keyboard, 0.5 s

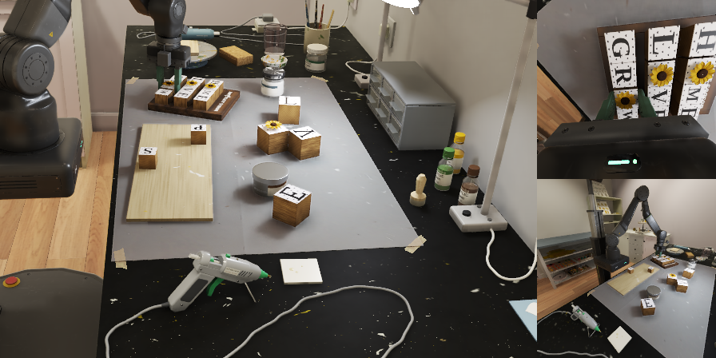R -241 719 1752, -2 100 0, 97 2 -24, 37. Base. Camera 764, 2 49 87, 100 -5 0

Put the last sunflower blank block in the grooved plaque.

> a1 f3 z15
